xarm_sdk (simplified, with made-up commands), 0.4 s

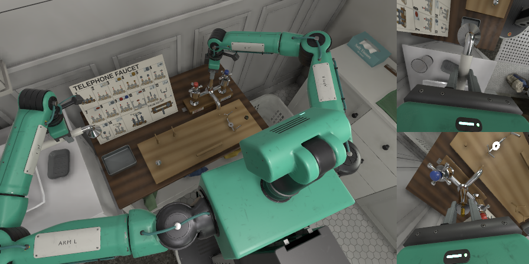R 694 -153 218, 0 -1 -100, -88 47 0, 28. L 506 498 343, 0 0 -100, -99 -13 0, 23. Base. Camera -6 270 1141, 41 -23 -88, -38 -92 7
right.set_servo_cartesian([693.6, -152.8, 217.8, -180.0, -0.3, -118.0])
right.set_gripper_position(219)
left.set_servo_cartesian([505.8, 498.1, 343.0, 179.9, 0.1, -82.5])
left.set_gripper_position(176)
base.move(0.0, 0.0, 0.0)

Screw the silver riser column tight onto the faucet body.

right.set_servo_cartesian([693.0, -152.5, 216.9, -180.4, -0.1, -117.6])
right.set_gripper_position(335)
left.set_servo_cartesian([505.8, 498.3, 343.7, 179.9, 0.0, -82.5])
left.set_gripper_position(0)
base.move(-0.1, 0.0, 0.0)
